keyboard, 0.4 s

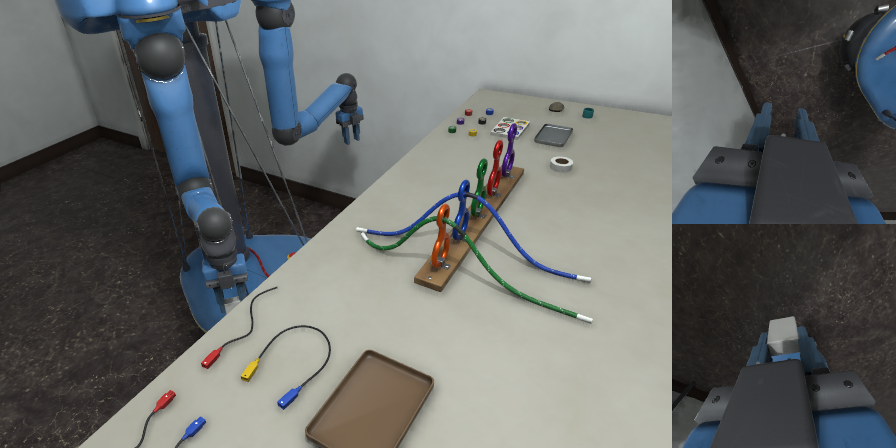R -301 834 905, 2 100 -7, -97 0 -24, 39. L 8 843 1813, 5 100 6, -84 7 -54, 35. Base. Camera 1442, -4 56 83, 100 6 0

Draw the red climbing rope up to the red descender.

R> f36 x38 L> f35
